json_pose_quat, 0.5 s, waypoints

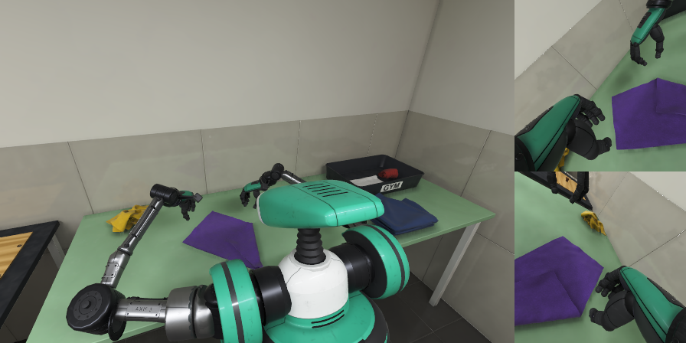R 611 -14 137, 5 5 -100, 66 75 7, 30, tips 15 24 124, 21 69 125, 4 69 125, -13 70 121, -27 72 109. L 555 260 195, 16 -7 -98, -89 42 -17, 33, tips 15 -23 124, 21 -71 126, 4 -71 125, -13 -71 121, -27 -73 109. Base. Camera -272 277 774, 84 -31 -45, -34 -94 1
{"right": {"position": [0.611, -0.014, 0.137], "rotation": [0.014, 0.352, 0.936, 0.031], "gripper": 0.030, "thumb": [0.015, 0.024, 0.124], "index": [0.021, 0.069, 0.125], "middle": [0.004, 0.069, 0.125], "ring": [-0.013, 0.070, 0.121], "little": [-0.027, 0.072, 0.109]}, "left": {"position": [0.555, 0.260, 0.195], "rotation": [0.050, -0.533, 0.842, -0.072], "gripper": 0.033, "thumb": [0.015, -0.023, 0.124], "index": [0.021, -0.071, 0.126], "middle": [0.004, -0.071, 0.125], "ring": [-0.013, -0.071, 0.121], "little": [-0.027, -0.073, 0.109]}, "base": [0.000, 0.000, 0.000]}

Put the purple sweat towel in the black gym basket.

{"right": {"position": [0.646, 0.018, 0.111], "rotation": [0.008, 0.347, 0.938, 0.024], "thumb": [0.015, 0.023, 0.124], "index": [0.021, 0.070, 0.125]}, "left": {"position": [0.546, 0.230, 0.141], "rotation": [0.034, -0.747, 0.663, -0.035], "thumb": [0.015, -0.022, 0.124], "index": [0.021, -0.071, 0.125]}}
